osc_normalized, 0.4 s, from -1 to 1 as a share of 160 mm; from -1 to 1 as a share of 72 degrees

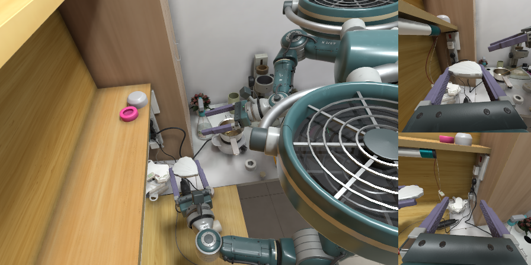R 471 -50 311, 93 18 -31, 19 -98 0, 77. L 492 119 280, 57 -82 0, -82 -57 0, 67. Camera 250 494 852, 30 -64 -70, -94 -31 -12

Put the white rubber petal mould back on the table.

[0.132, 0.505, 0.114, -0.007, 0.030, 0.114, -0.92, 0.000, 0.000, 0.000, 0.000, 0.000, 0.000, -0.25]
